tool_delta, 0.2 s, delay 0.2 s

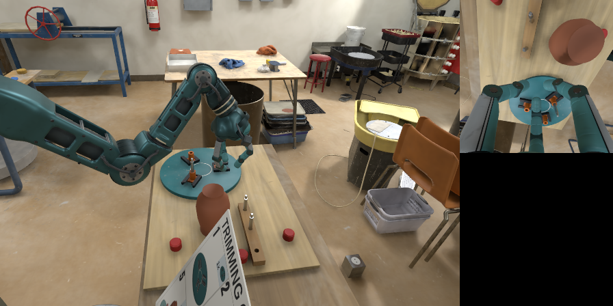R 11 443 615, -1 100 0, -99 -1 11, 30, tips 0 -23 152, 20 12 153, -20 12 152. Base. Camera 608, 2 56 83, 100 -3 0

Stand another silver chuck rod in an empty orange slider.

R578442508502500522499t500500500i500500500m500500500 B500500500
